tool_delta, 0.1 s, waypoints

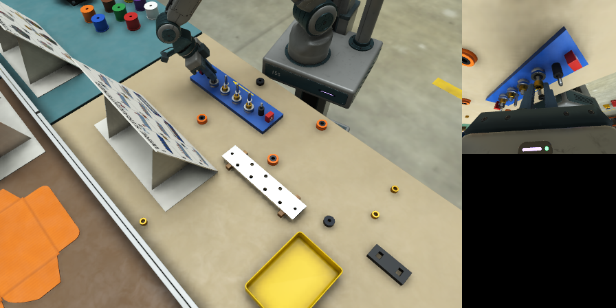R -98 816 864, 51 86 3, -7 1 100, 18. Base. Camera 883, -4 83 55, 100 4 0

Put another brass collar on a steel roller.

R507500512500500500482 B500500500
